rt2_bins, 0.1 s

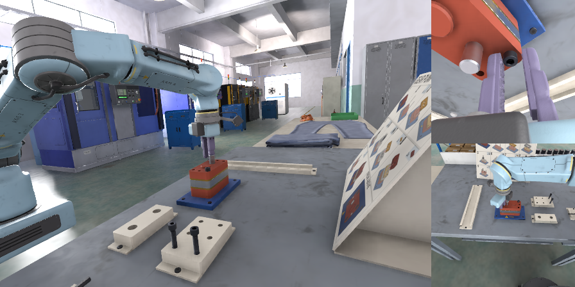R 363 -484 96, 0 0 -100, 47 88 0, 17. Camera -171 -785 237, 87 46 -18, 45 -89 -8

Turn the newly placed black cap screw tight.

0 129 127 129 128 128 154 196
